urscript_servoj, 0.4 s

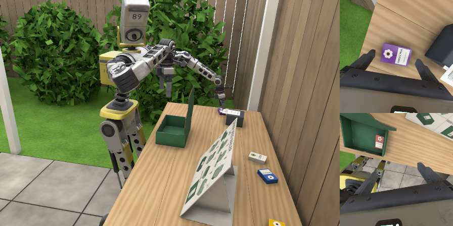R joints 99 61 -68 131 113 -109 44, 298 -221 352, 0 -1 -100, 51 -86 1, 110. L joints 79 48 -112 52 97 -48 21, 567 455 47, 25 7 -97, 27 -96 0, 110. Torso joints 455. Base. Camera 595 -1381 749, -21 90 -39, 97 24 5
servoj([1.7264, 1.0713, -1.1933, 2.2843, 1.9758, -1.9035, 0.7644]) # right
rq_move(1) # right
servoj([1.3814, 0.8358, -1.9599, 0.9103, 1.7004, -0.8304, 0.3731]) # left
rq_move(0) # left
set_torso([0.455])
set_base([0.000, 0.000, 0.0000])

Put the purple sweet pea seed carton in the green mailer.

servoj([1.2904, 0.7678, -1.9184, 0.7769, 1.7417, -0.7966, 0.2994]) # left
set_base([0.000, 0.000, -0.0001])
